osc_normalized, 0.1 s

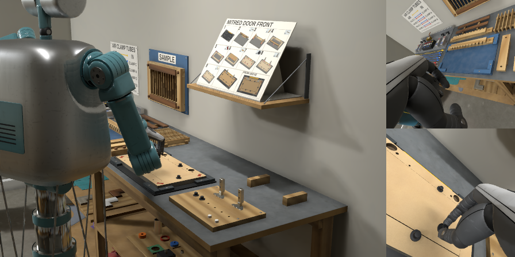R 385 -156 67, 0 -1 -100, 80 -60 0, 1, tips 16 35 124, 16 56 125, 6 44 63. L 381 382 316, 0 0 -100, -94 -35 0, 21, tips 16 -22 106, 17 -72 108, 7 -44 74. Base. Camera -1090 -1182 656, 84 49 -25, 50 -87 0

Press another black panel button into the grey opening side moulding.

[0.074, 0.155, -0.012, 0.001, -0.001, 0.100, 1.00, 0.000, 0.000, 0.000, 0.000, 0.000, 0.000, 0.000, 0.000, 0.000, 0.000, 0.000, 0.000, 0.000, 0.000, 0.000, 0.57, 0.000, 0.000, 0.000, 0.000, 0.000, 0.000, 0.000, 0.000, 0.000, 0.000, 0.000, 0.000]
